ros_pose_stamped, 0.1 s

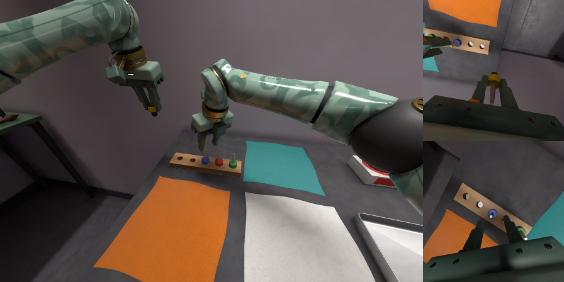R 594 103 961, 17 18 -97, 71 -71 0, 43. L 599 277 1078, 26 -1 -96, 5 100 0, 27. Base. Camera 226 18 1234, 81 16 -57, 20 -98 0
right_pose: {position: {x: 0.5944, y: 0.1030, z: 0.9613}, orientation: {x: -0.916, y: -0.381, z: -0.114, w: 0.050}}
right_gripper: {position: 0.0430}
left_pose: {position: {x: 0.5986, y: 0.2768, z: 1.0781}, orientation: {x: 0.024, y: 0.991, z: -0.001, w: 0.132}}
left_gripper: {position: 0.0270}
base: {forward: 0.0000, left: 0.0000, turn_left: 0.000}

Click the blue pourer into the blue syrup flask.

right_pose: {position: {x: 0.5969, y: 0.1118, z: 0.9589}, orientation: {x: -0.916, y: -0.380, z: -0.118, w: 0.050}}
left_pose: {position: {x: 0.5987, y: 0.2764, z: 1.0784}, orientation: {x: 0.024, y: 0.991, z: -0.001, w: 0.132}}
left_gripper: {position: 0.0006}
base: {forward: 0.0000, left: 0.0002, turn_left: 0.000}
